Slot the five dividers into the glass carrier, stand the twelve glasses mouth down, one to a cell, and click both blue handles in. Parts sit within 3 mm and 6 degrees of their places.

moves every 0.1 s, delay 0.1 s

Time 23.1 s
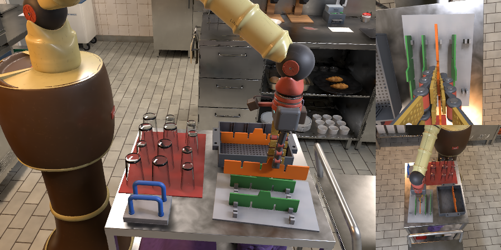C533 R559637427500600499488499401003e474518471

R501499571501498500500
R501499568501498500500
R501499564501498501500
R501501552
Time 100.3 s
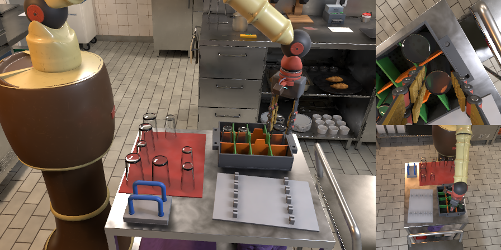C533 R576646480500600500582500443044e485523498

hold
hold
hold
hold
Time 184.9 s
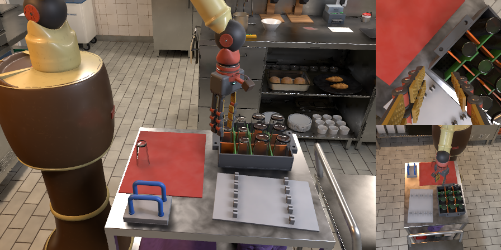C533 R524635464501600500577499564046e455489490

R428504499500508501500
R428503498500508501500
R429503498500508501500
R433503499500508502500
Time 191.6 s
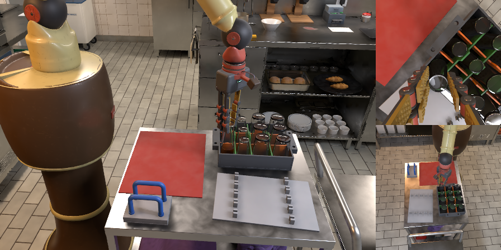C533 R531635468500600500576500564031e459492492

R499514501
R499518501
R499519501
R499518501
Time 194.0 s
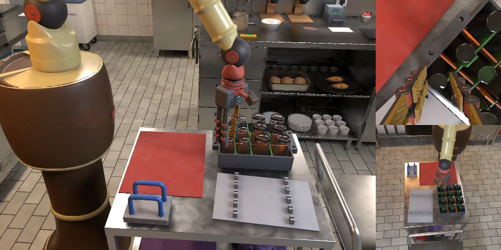C533 R532646468500600500576500564040e464498490

R514473515500524500500
R519486521500533500500
R523496525500538500500
R525497526500539500500
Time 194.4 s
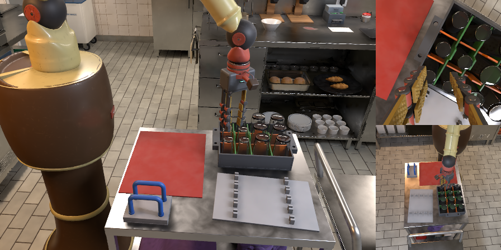C533 R537636473500600500592500538042e463494494

R524497525500539500500
R523497525500539499500
R522497525500540499500
R522497525500540499500
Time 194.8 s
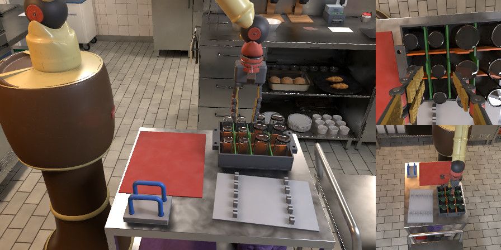C533 R547636483500600500599500484051e468498500

R523498524500538500500
R522498522500535500500
R518498518500530499500
R512498514501524499500
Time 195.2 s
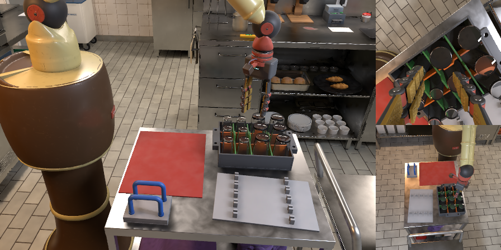C533 R557636493499600499576500435051e473502505

R508497510501516499500
R505498506500510499500
R502499503500506500500
R501498502500504500500
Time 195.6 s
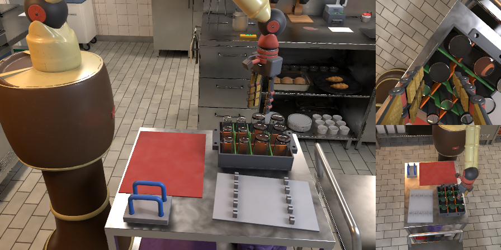C533 R561635498500600500557500418051e475504507

hold
hold
hold
hold
hold
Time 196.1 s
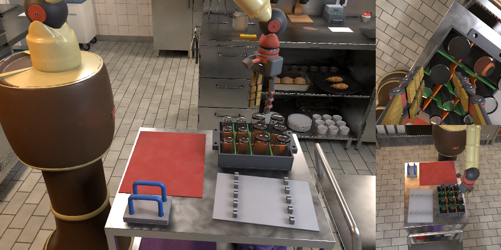C533 R562635498500600500554500416051e476505508

hold
R499498499
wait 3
R493499495500501500483
R486499489500503500500
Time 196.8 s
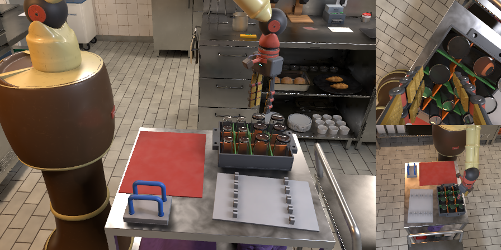C533 R562635498500600500554500416051e476505507

R474499478500505500500
R464500468500507500500
R455500460501509500500
R451501456500511500500
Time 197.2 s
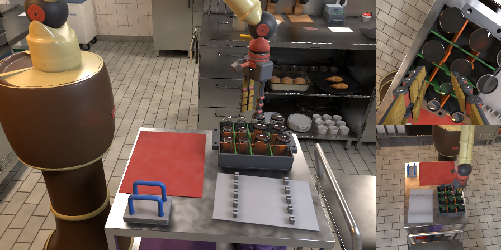C533 R551636488500600500547500412040e471500503

R450501455500511500500
R450502455500511501500
R450502455500511501500
R449501456499511501500
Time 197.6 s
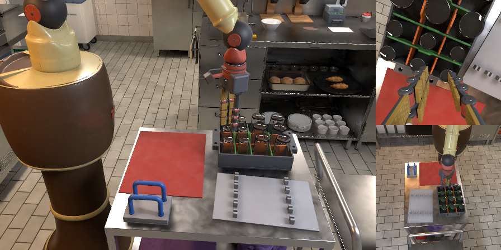C533 R531637470501600501533501406034e461493494

R449501456499510501500
R449501456499510501500
R449501456499511501500
R450501456499511500500
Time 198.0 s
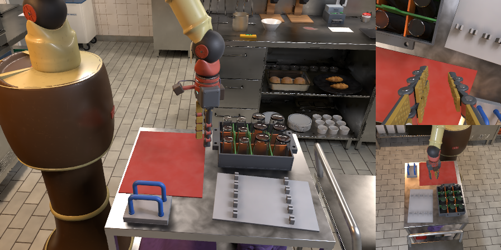C533 R510638451500600501518501402034e451489484

R450501456499511500500
R450501456499511501500
R453500459499510501500
R457501463500509501500
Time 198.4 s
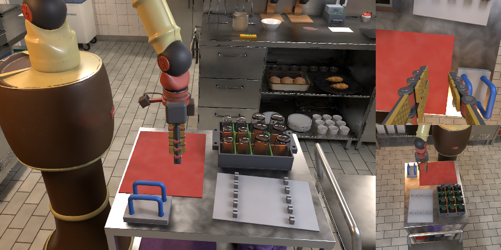C533 R490639433501600500503500400034e440487474

R466500471499507501500
R474500478499505501500
R482499485499504501500
R488499491
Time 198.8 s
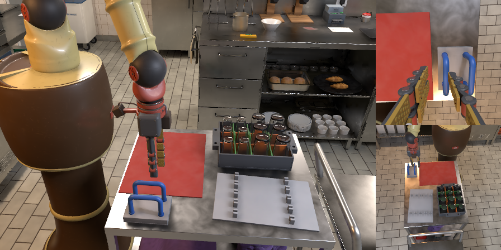C533 R477640421501600501493501400034e433486467

R493499495
R496499498499501500500
hold
hold
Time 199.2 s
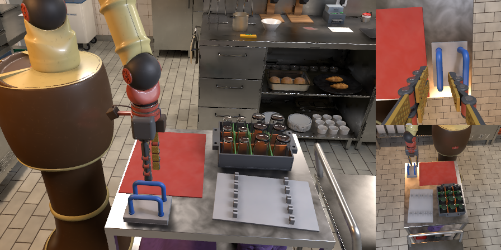C533 R474640419500600500491500400034e432487465

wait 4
R499498502
hold
hold
hold
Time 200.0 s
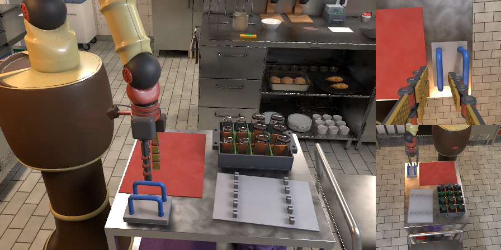C533 R474640419500600500491500400034e432486466

R499504500
R499509499
R498515499
R498517499500499500500
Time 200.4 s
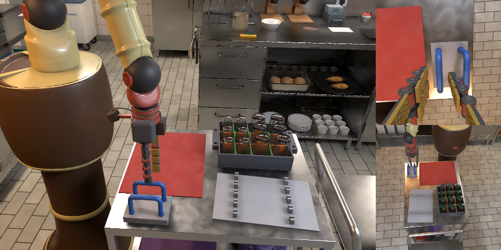C533 R474643418500600500491500400034e433488464

R498515500
R499509501500500500466
R499504501
R499501501
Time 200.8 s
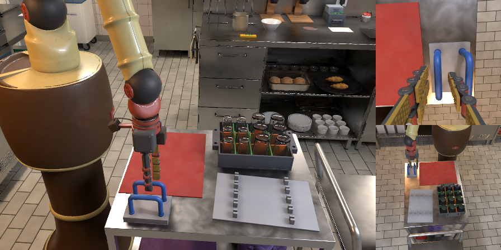C533 R474649418500600500492500400034e435492462

hold
R499499501
hold
hold
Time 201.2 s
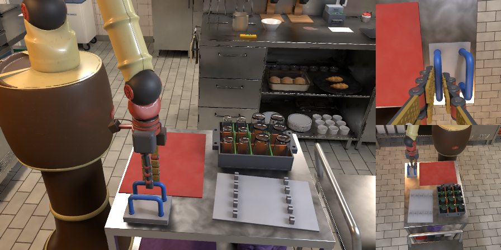C533 R474650418500600500491500400012e435493461

hold
hold
R499491501
R499482501
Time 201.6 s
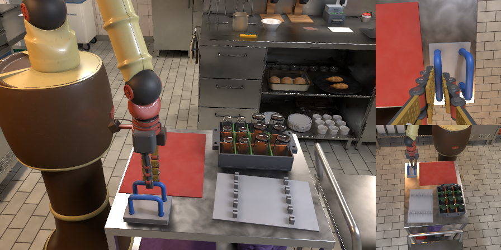C533 R474650418500600500491500400011e435493461

R500466501
R502456503500501500500
R511457508500505500500
R522467514501509500500
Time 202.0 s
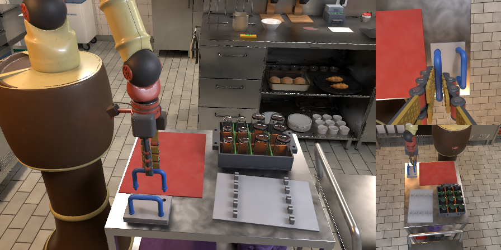C533 R475636418500600500490500400011e431485466

R538479521501515501500
R551486527500520500500
R558491532500523500500
R559490533500524499500
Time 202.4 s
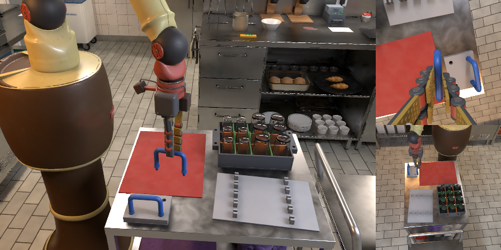C533 R492628427499600500468499405011e436482473

R558490533501524499500
R558490533500524499500
R559490533500524499500
R559490533500524498500
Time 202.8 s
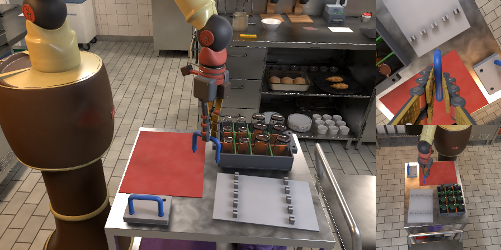C533 R517625441499600500438499422011e447486480

R560490533500524498500
R559490533500524499500
R559490533501524499500
R559491532501524499500
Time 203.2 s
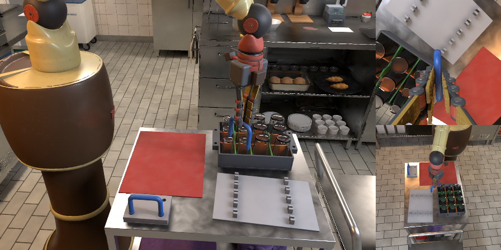C533 R542622454499600500415499447011e459492486

R559490532500524498500
R559490533500524498500
R558490533500523499500
R555492531500522499500
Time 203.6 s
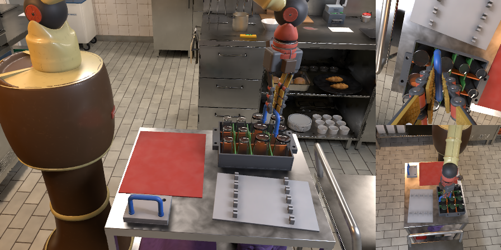C533 R567618467499600500402499479011e472502492

R547497526500519499500
R537504521500516498500
R523518513500510498500
R511529507500506499500
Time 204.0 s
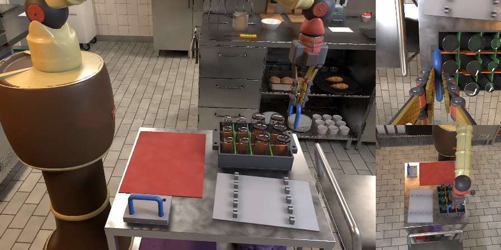C533 R585619477499600500400499504011e485518497

R502534502
R500529500
R499520500
R498512500
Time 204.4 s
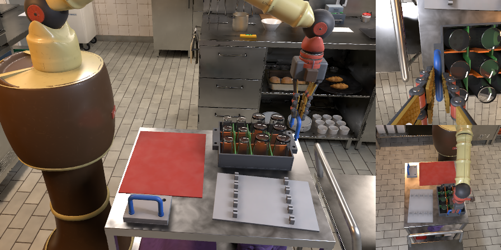C533 R588632478499600500400499508011e489528497

R498506501
R498503501
hold
hold
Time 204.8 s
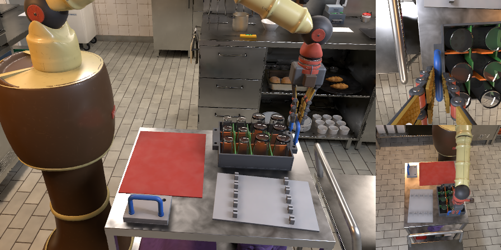C533 R588635478500600500400500507011e489530497

hold
hold
R497498500
R496498500
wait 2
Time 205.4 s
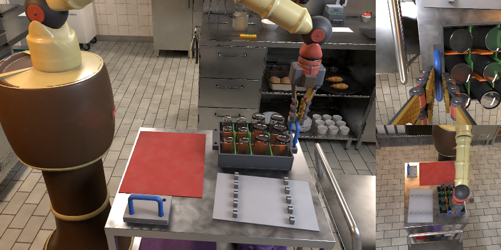C533 R587636478500600500400500507011e489530497

hold
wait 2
R497499501
R497501501
R498502501
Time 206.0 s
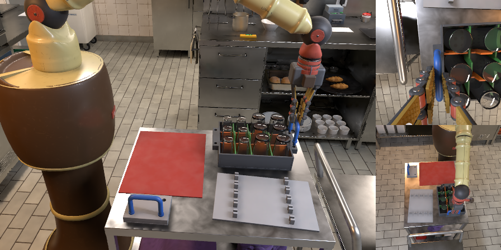C533 R587636478500600500400500507011e489530497

R498503500
R499504500
R498504500
R498504501
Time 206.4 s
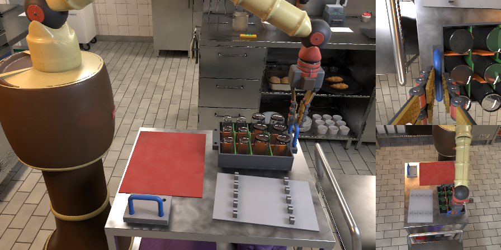C533 R587638478499600500400499507011e489531497

R498504501
R498504501
R498504501
R498504501
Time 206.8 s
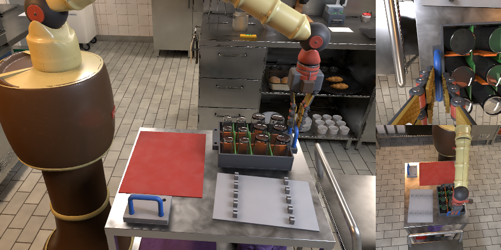C533 R587640478500600500400500507011e490532497

R498504501
hold
hold
R497500501
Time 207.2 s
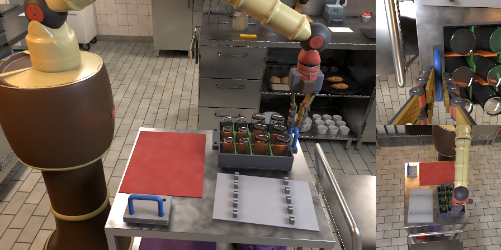C533 R587640478499600500400499507011e490533497

R497497501
R497496501
hold
hold
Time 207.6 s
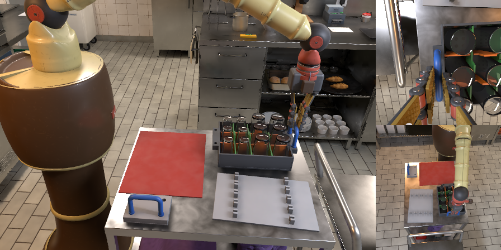C533 R587640478500600500400500507011e490532497

R498497501500499499514
R498498501500499499508
R498498501500500500500
hold
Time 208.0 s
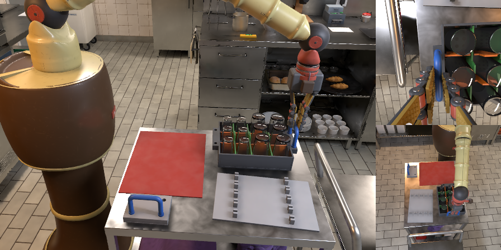C533 R587640478500600500400500507012e489531497

R498499501
hold
hold
hold
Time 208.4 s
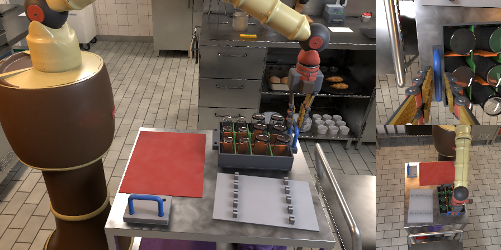C533 R587640478500600500400500507020e490532497

R498490501
R497481500
R493471497500498499500
R485469492500495500514
R471476484500489500500
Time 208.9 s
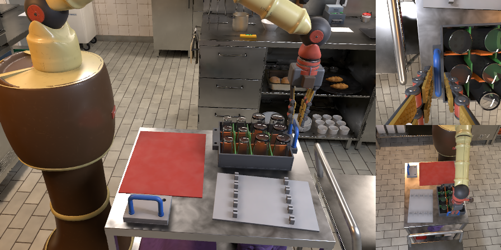C533 R586635477500600500400500506020e488527497

R458490476500484500500
R447501468500481501500
R443503464500479501500
R441504463500477501500
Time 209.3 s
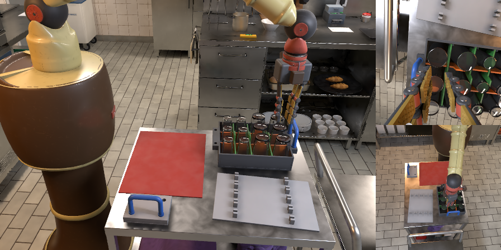C533 R571630468501600500401501486026e479512492

R441505463500477501500
R440505464500477501500
R440504464499477501500
R440504464499477501500
